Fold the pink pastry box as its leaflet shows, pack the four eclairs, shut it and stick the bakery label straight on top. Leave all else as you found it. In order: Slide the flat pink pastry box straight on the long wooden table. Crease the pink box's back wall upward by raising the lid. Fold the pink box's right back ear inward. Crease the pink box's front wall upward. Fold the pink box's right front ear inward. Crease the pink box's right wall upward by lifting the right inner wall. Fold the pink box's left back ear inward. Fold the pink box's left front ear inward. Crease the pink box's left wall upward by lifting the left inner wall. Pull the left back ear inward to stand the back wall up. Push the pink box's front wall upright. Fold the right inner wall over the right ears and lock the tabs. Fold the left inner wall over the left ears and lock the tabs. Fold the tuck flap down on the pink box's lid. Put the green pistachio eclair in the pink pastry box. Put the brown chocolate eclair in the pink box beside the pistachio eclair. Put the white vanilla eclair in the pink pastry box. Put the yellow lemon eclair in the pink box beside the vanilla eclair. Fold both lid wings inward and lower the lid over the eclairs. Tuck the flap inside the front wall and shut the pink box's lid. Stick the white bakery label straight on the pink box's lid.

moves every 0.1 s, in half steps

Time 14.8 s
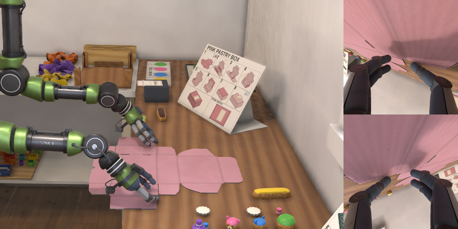C521 R492702614562563546466469589040t500471645i512528647m488528647e366647602 L489702710565563458528531591040t500529646i512472647m488472647e362647712

hold
hold
hold
R517488501505496504500t500491500i500508500m500508500 L494478487503498505500t500509500i500492500m500492500
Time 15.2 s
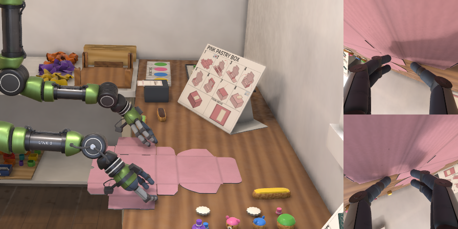C521 R491702614562563546466469589040t500471645i512528647m488528647e365647602 L488702709565563458528531591040t500529646i512472647m488472647e362647712

R536476501512492507500t500487500i500510500m500510500 L486458471506496510500t500520500i500483500m500483500
R549474499521484510500t500486500 L471454443513492520500t500528499i500477500m500477500
R549480499527478513500t500495500 L453468423519488526500t500518500
R545488500532474513500t500501500 L439484408523486533500t500508500
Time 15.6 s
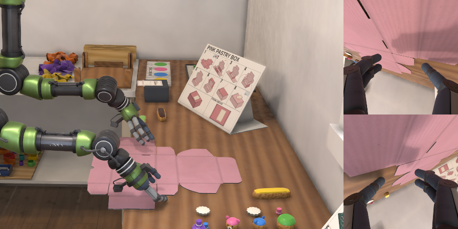C521 R498699614554561558461457581061t500458646i512537647m488537647e374648602 L483697701559573466520527594086t500554645i512451647m488451647e361647713

R542490499535472513500 L431492404524486534500
R542492499536472515500 L429494400523486535500t500499500
R542494499536470515500 L431494399523486535500
R542494499536470515500 L431496399524484537500
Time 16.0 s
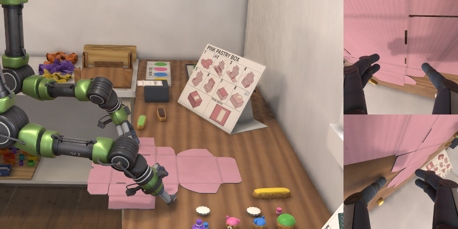C521 R504698614538552577453439564059t500461646i512538647m488538647e389646599 L472696685546587481508517598087t500553646i512449647m488449647e365647714

R540494500536470515500 L431498399524486537500
R540494500536472515500 L435502406522486534500
R538494500533474514500 L443508418519488530500
R527494502524480511500 L462522444
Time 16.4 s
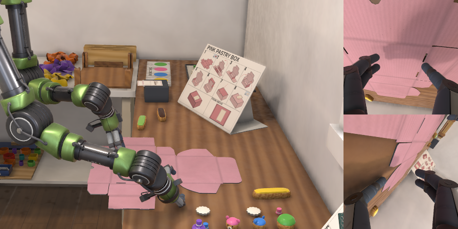C521 R511697615522538590451425543059t500461646i512538647m488538647e407641594 L462697671531595496498505600087t500553646i512449647m488449647e374647709

L479532471506496513500
L489530490
hold
L497506502
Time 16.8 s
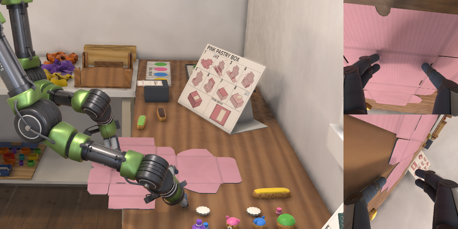C521 R512697615518535592451422539059t500461646i512538647m488538647e413638591 L460701669528596497497504600087t500553646i512449647m488449647e377647707

R498498501
L501506502
L500512500
L498516501
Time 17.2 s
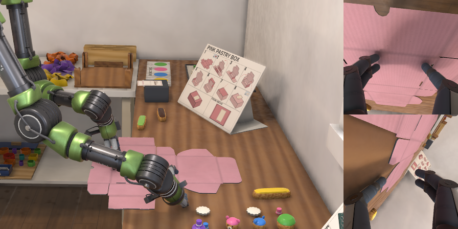C521 R512697615518535592451422539059t500461646i512538647m488538647e413638591 L460703669528596497497504600087t500553646i512449647m488449647e377647706

R497498507 L498516501
R496498527 L497512502
R496498553
R494498573
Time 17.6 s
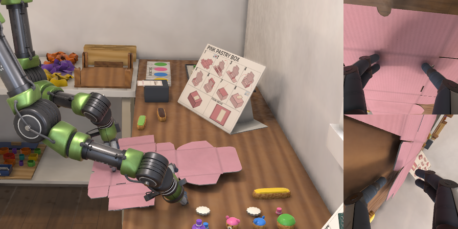C521 R512697619518535592451422539059t500461646i512538647m488538647e413638593 L460704669528596498497503600087t500553646i512449647m488449647e377647706

R493498583
R493498585
R495498584
R493498583
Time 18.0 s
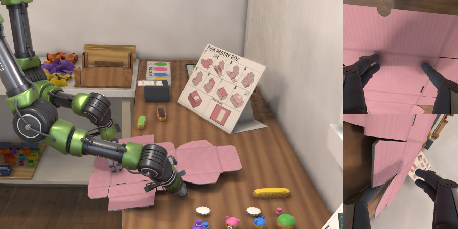C521 R511697632518535592451422539059t500461646i512538647m488538647e410640597 L460704669528596498497503600087t500553646i512449647m488449647e377647706

R494498580 L501496502499500498500
R494498558 L518478503499500491500t500496500i500503500m500503500
L539460506499502479500t500491500i500506500m500506500
L569456511498502471500t500487500i500510500m500510500
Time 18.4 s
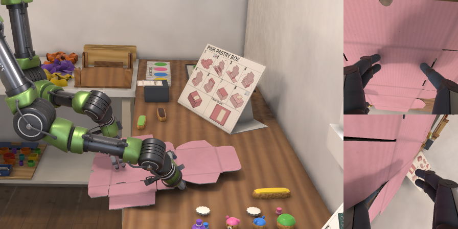C521 R511697641518535592451422539059t500461646i512538647m488538647e409640600 L464701670533594497498504600079t500548646i512452647m488452647e377647706

L587464513498502463500t500501500i500499500m500499500
L589482512497502466500
R498498501 L577500510498502471500t500508500i500495500m500495500
L552518507
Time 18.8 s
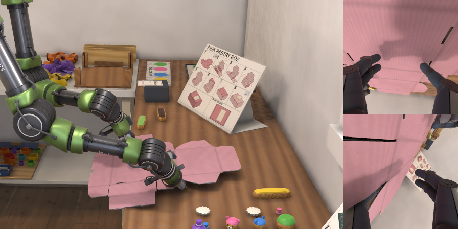C521 R511697641518535592451422539059t500461646i512538647m488538647e409641600 L478698671549587495500506600083t500550646i512451647m488451647e379647706

L529530505500500488500
L512536504
L503536501
L498526501
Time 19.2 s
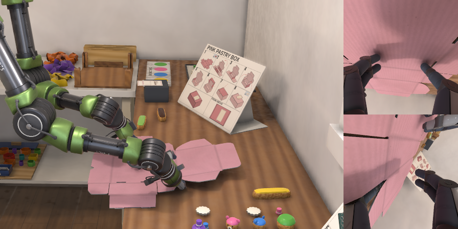C521 R511697641518535592451422539061t500459646i512538647m488538647e409640600 L481703671552585495500506600084t500551646i512451646m488451647e380647705

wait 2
Rt500503499
Rt500504499 L497518502t500499500i500499501
hold
R496492498505496497500
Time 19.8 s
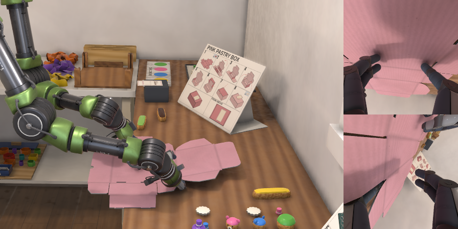C521 R511697641518535592451422539061t500460645i512538647m488538647e409640600 L481703671553585495500506600084t500552645i512451646m488451647e381647705

R493480493517488494500t500504500 Li500498501
R485466488527482490500
R479454485530480488500 Lt500499501
R470448486526482486500t500505500
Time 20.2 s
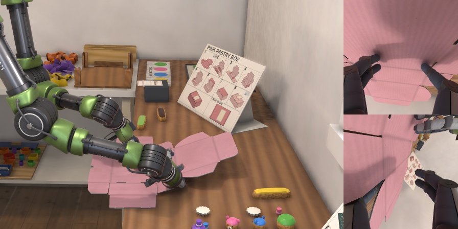C521 R509693640512523597445421526061t500459645i512538647m488538647e411640598 L481703672553585495500506600084t500551645i512450646m488451647e380647705

R459444488520486487500t500506500
R448446493512490485500
R437450495508494483500
R429460496505496478500t500506500 Li500498502
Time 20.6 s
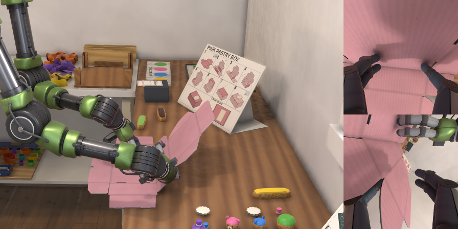C521 R502684639507514599437424515061t500460646i512538647m488538647e404642598 L481703672553585495500506600084t500551645i512450646m488451647e381647705

R424470496503498472500
R422482497500502467500t500507499
R422496500498508463500
R429506505496516464500 Li500497501
